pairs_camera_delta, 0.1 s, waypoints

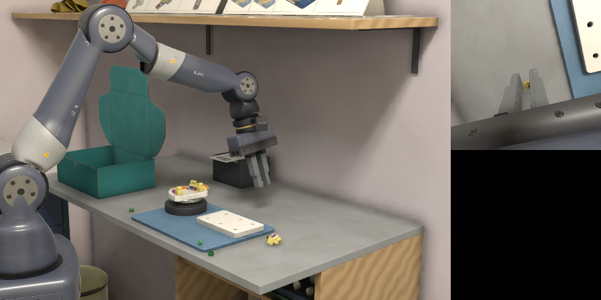R 85 72 1513, 24 97 10, -78 25 -57, 13. Camera 480, 0 -98 -22

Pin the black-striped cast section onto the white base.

position x=-79 y=-41 z=+4 rotation rx=+15.4 ry=+7.9 rz=-2.1 grip=-5
